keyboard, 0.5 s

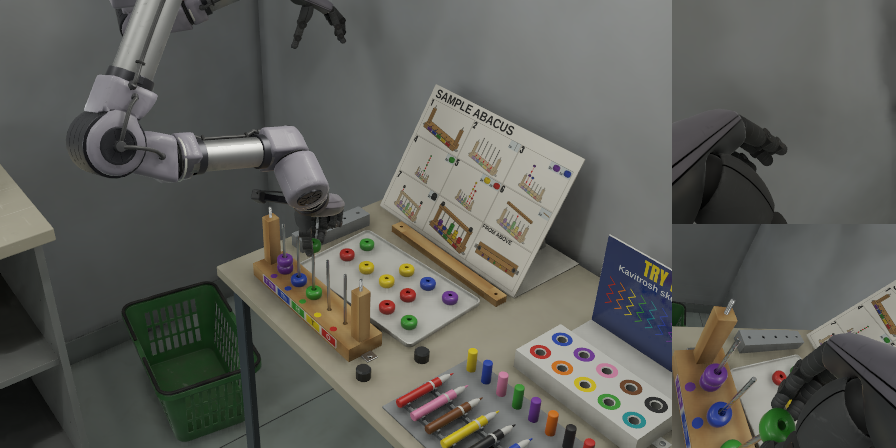R -48 916 1316, 0 100 0, 24 0 97, 26, tips 15 26 124, 22 67 125, 5 67 125, -12 43 56, -28 40 51. L -46 783 1966, 0 100 0, -93 0 -36, 96, tips 15 12 123, 26 -105 124, 5 -106 125, -16 -106 122, -40 -102 103. Base. Camera 1073, 0 55 83, 100 0 0

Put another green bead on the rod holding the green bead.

R> f20 x15
